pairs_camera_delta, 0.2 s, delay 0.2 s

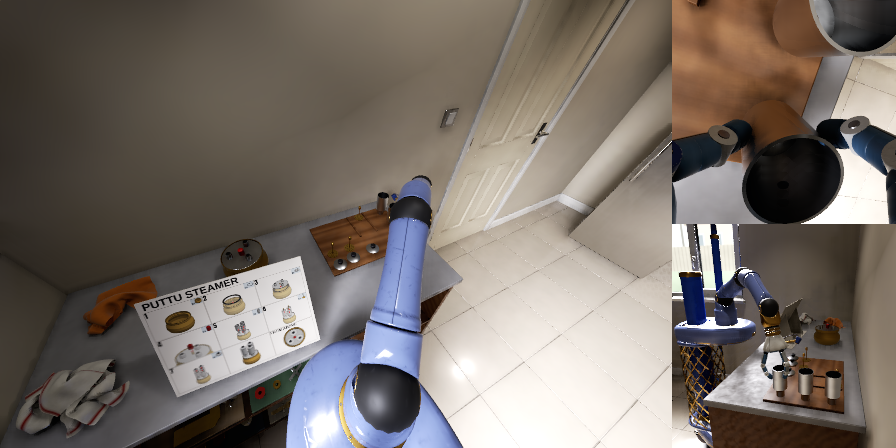R 319 -4 1007, 8 52 85, 96 -27 7, 50, tips 0 -33 146, 29 17 146, -29 16 147. Base. Camera 785, 0 -73 -68

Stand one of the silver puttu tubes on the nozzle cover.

position x=+0 y=-28 z=-26 rotation rx=+0.2 ry=-0.2 rz=-0.2 grip=-15 thumb thumb_x=+0 thumb_y=+19 thumb_z=-7 index index_x=-25 index_y=-15 index_z=-11 middle middle_x=+26 middle_y=-15 middle_z=-12 | base forward=+0 left=+0 turn_left=+0.0
